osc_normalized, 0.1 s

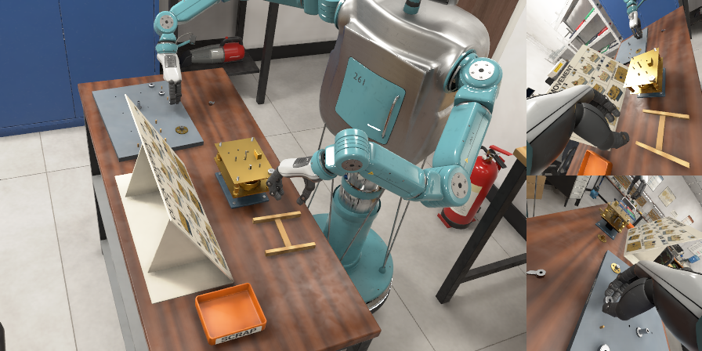R 448 -479 896, 2 4 -100, 50 86 5, 11, tips 14 32 125, 24 57 125, 7 59 126. L 559 123 1031, -1 0 -100, -42 91 0, 33, tips 16 -23 124, 21 -71 126, 4 -71 126. Base. Camera 1267 646 1892, -55 -48 -68, -73 67 12

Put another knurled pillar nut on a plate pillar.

[-0.001, 0.003, 0.000, 0.000, 0.000, 0.000, 1.00, 0.000, 0.000, 0.000, 0.000, 0.000, 0.000, 0.000, 0.000, 0.000, 0.000, 0.000, 0.000, 0.000, 0.000, 0.000, 0.29, 0.000, 0.000, 0.000, 0.000, 0.000, 0.000, 0.000, 0.000, 0.000, 0.000, 0.000, 0.000]
